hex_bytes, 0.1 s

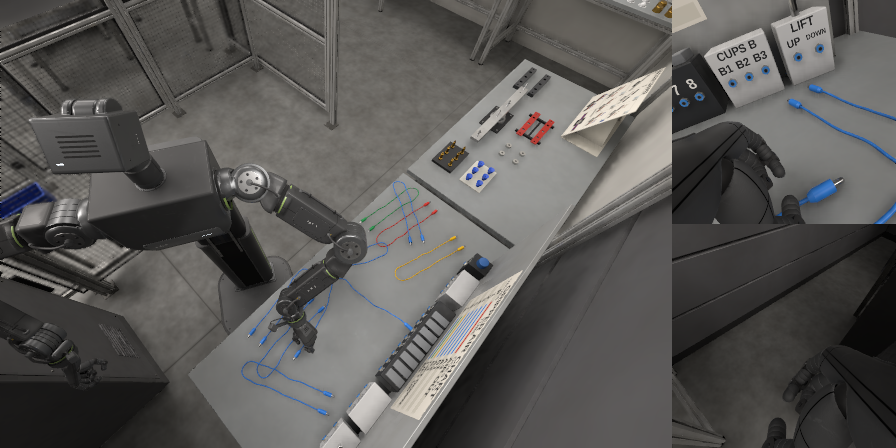R -668 1020 25, 51 85 12, -37 34 -86, 9, tips 14 24 91, 14 55 92, 5 36 62, -8 34 56, -18 33 50. L -92 1124 109, -20 94 -29, -82 0 58, 10, tips 14 -23 90, 14 -55 91, 6 -37 62, -8 -34 55, -18 -32 50. Base. Camera 1160, 2 89 46, 100 -2 0

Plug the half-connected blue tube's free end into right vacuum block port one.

800800800800800800E32800800800800800800800800800800800800800800800800800800800800800DDA800800800800800800800800800800800800800800800800800800
